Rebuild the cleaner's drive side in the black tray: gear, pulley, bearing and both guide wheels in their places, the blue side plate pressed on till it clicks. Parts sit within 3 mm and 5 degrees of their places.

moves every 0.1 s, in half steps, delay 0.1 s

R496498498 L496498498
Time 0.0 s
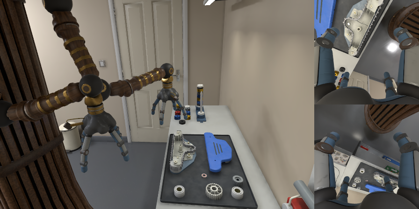C522 R439615418500600500543500590196t500390679i609500679m500609679r391500679e339571427 L511628528500600500457500410196t500610679i610500679m500390679r390500679e429563464

B502503504
B507510513
R499500502 B513519526
B518528539
B523537551
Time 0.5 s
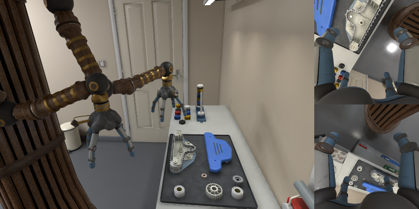C522 R446615426500600500537499593196t500390679i609500679m500609679r391500679e344571429 L512627539500600501463501407196t500610679i610500679m500390679r390500679e433563470

B527544560
B530549566
B532552570
B532553573
L494496499 B531553573
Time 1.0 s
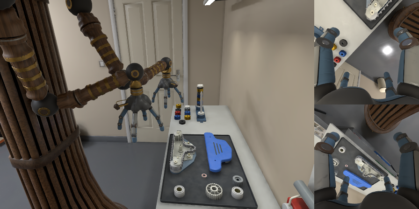C522 R478615478500600500511500599196t500390679i609500679m500609679r391500679e379571453 L510628604500600500489500401196t500610679i610500679m500390679r390500679e452563517

B530551570
B529546564
B525540556
B521534547
B516525535
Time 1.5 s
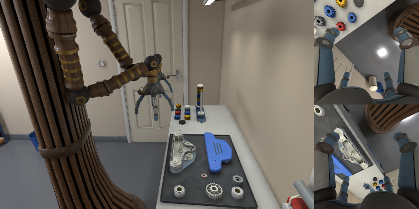C522 R491615522500600499489501599196t500390679i609500679m500609679r391500679e399571474 L495629653500600499511499401196t500610679i610500679m500390679r390500679e457563552

B511516523
B505507510
hold
hold
hold
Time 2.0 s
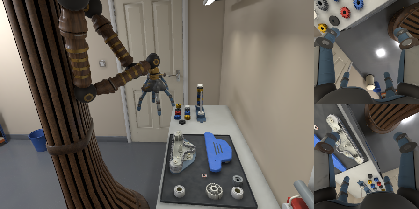C522 R493615534500600500483500599196t500390679i609500679m500609679r391500679e405571483 L489628664500600500517500401196t500610679i610500679m500390679r390500679e457563565

hold
hold
hold
hold
hold
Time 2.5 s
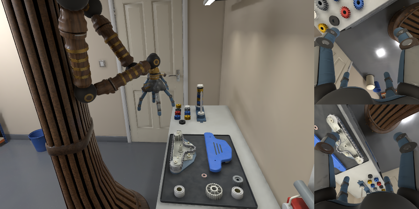C522 R493615534500600500483500599196t500390679i609500679m500609679r391500679e405571483 L489629665500600500517500401196t500610679i610500679m500390679r390500679e458563565

hold
hold
R499506497e505508503 L498506499e503506504
R498520499e505520503 L498518499e503518504
R498532499e504534500 L498532499e504532502
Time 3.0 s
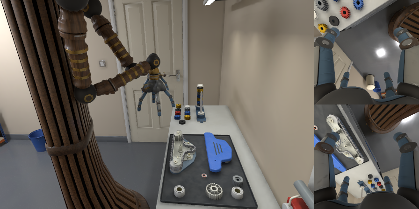C522 R493617534500600500483500599196t500390679i609500679m500609679r391500679e405571483 L489630664500600500517500401196t500610679i610500679m500390679r390500679e458563565

R496542498e503540499 L499542497e502540501
R497552496e501542498 L499550497e499542502
R497548496e503540499 L497544496e499540502
R497538496e504540500 L497536496e502538501
R497536496e504540502 L499534497e504538502
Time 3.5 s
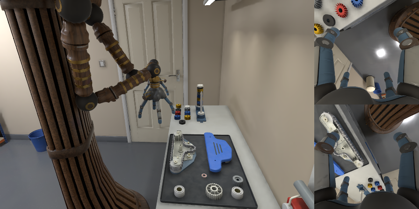C522 R493629534500600500483500599196t500390679i609500679m500609679r391500679e405582483 L489642664500600500517500401196t500610679i610500679m500390679r390500679e457574565

R497540496e504540502 L498538499e503540504
R499538497e504540502 L498538499e503540504
R499536497e506540501 L499536497e504538502
R497536496e504540500 L499536497e502538501
R497538496e504540502 L497536496e502538501
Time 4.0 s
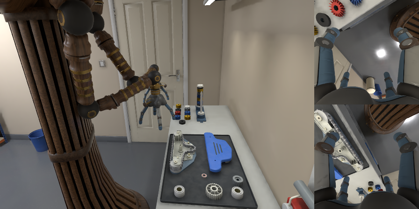C522 R493640534500600500483500599196t500390679i609500679m500609679r391500679e405593483 L489653665500600500517500401196t500610679i610500679m500390679r390500679e457585565

R496532498e505540503 L497530496e504538502
R496518498e507532504 L499516497e506530501
R499506497
R499500497
hold
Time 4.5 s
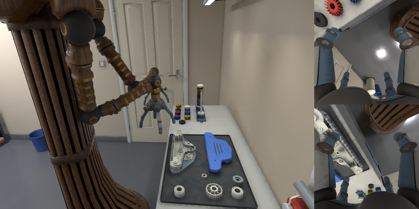C522 R493646534500600500483500599196t500390679i609500679m500609679r391500679e405602483 L489659665500600500517500401196t500610679i610500679m500390679r390500679e458594565

hold
hold
R505500489t500504500i496500500m500496500r504500500
R514502476t500510500i490500500m500490500r510500500
R526506457500502500500t500511500i489500500m500489500r511500500
R535508439500506500500t500509500i489500500m500489500r511500500
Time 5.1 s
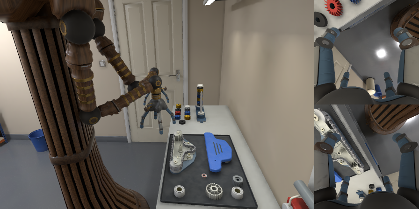C522 R494646532500600500483500599189t500395679i604500679m500604679r396500679e406602482 L489659665500600500517500401196t500610679i610500679m500390679r390500679e458593565

R546510422500512500500t500506500i489500500m500489500r511500500e521506490
R554512415500514500500t500505500i489500500m500489500r511500500e525506490
R558512411500516500500t500506500i489500500m500489500r511500500e533508483
R558512408500518500500t500507500i489500500m500489500r511500500e539510477
R557512410500518500500t500508500i489500500m500489500r511500500e540510473
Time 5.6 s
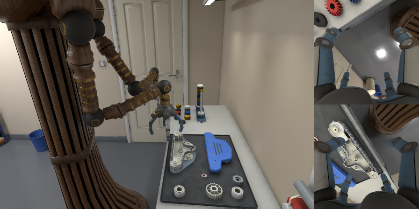C522 R508649511500600500494500600159t500408679i586500679m500586679r414500679e412604479 L489659665500600500517500401196t500610679i610500679m500390679r390500679e458593565

R557512410499516497500t500508500i489500500m500489500r511500500
R557512410499516497500t500509500i489500500m500489500r511500500
R556512412500516500500t500509500i489500500m500489500r511500500
R556512412500516500500t500509500i488500500m500488500r512500500
R557512410500518500500t500509500i495500500m500495500r505500500
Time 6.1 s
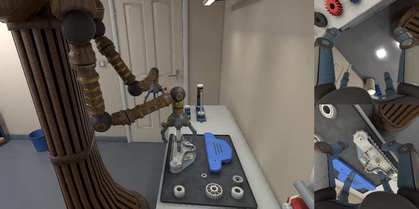C522 R526653484499600500512500599125t500423679i568500679m500568679r432500679e428607463 L489659665500600500517500401196t500610679i610500679m500390679r390500679e458593565

R557512410501518498500t500510500i495500500m500495500r505500500
R557512410501516498500t500511500
R556512412501516498500t500504499i490500498m500490498r510500498e557490405
R556514412501516498500t500517496i471500492m500471492r529500492
R556520412501516498500t500502500i499500500m500499500r501500500
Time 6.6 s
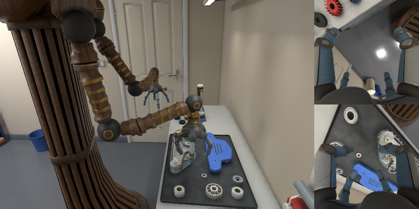C522 R541657462499600500526500597104t500436679i560500679m500560679r440500679e440606444 L489659664500600500517500401196t500610679i610500679m500390679r390500679e458593565

R556524416501516498500t500500501i510500502m500510502r490500502
R553534417501516498500
R548542423501514498500i507500501m500507501r493500501
R537550440499510497500t500499500
R525554459499506497500
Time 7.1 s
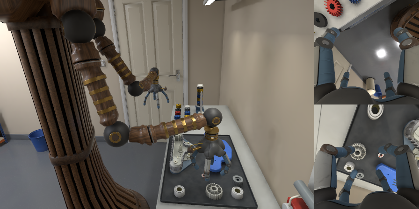C522 R556666439499600500541500591101t500440679i560500679m500560679r440500679e453601427 L489659664500600500517500401196t500610679i610500679m500390679r390500679e458593565

R511544479
R501528494
R497514501
R496504503
L497500501
